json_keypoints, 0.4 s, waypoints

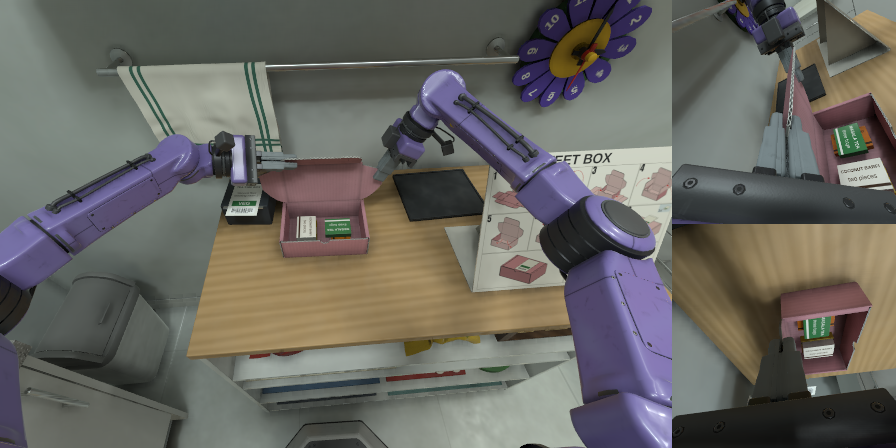R 652 -138 1001, 3 43 -90, -100 -1 -4, 2. L 634 67 1058, 22 -95 -23, -75 -1 -66, 6. Base. Camera 127 -4 1441, 65 -4 -76, -5 -100 0
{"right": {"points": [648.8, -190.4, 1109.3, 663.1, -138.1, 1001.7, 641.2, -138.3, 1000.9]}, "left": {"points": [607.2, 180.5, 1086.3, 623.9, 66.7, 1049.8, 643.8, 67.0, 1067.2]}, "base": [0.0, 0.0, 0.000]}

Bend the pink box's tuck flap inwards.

{"right": {"points": [649.6, -189.5, 1109.2, 662.2, -137.2, 1001.4, 641.8, -137.4, 1000.9]}, "left": {"points": [585.3, 180.6, 1044.5, 622.1, 67.0, 1029.0, 625.1, 67.0, 1049.2]}, "base": [0.0, 0.0, -0.001]}
